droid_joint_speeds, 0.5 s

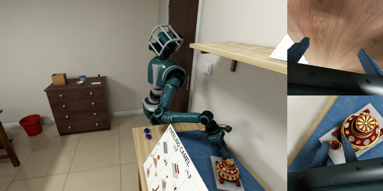R joints -44 35 79 97 -124 74 -2, 140 -742 113, 40 -42 -81, -74 -67 -1, 31. L joints 142 -7 64 140 79 103 -129, 214 455 408, 82 16 -55, 17 -98 -3, 110. Torso joints 411. Base. Camera -394 -1270 733, 17 89 -41, 98 -20 -3

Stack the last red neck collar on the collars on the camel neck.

[-0.10, -0.22, 0.15, 0.37, 0.06, 0.17, 0.08, 0.69, 0.00, 0.00, 0.00, 0.00, 0.00, 0.00, 0.00, 0.00, 0.000, 0.000, 0.000, 0.000]
